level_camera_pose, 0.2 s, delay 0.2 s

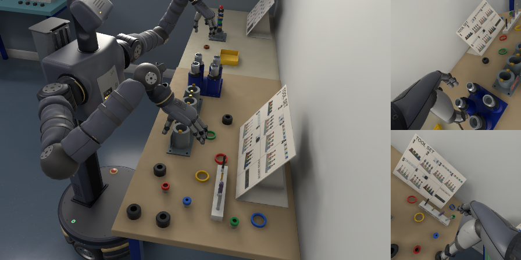R 2 633 730, 0 100 0, 99 0 -11, 96, tips 15 -12 123, 21 106 124, 4 106 125, -13 107 122, -28 104 102. L 78 624 1480, 0 100 0, -86 0 51, 67, tips 15 -5 124, 24 -86 126, 6 -89 125, -10 -40 66, -22 -39 60. Base. Camera 937, 4 65 76, 100 -6 0
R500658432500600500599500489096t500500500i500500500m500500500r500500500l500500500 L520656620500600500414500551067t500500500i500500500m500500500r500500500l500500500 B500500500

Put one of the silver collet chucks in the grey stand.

L516673632501600500429500571050t500490500i500507500m501510500
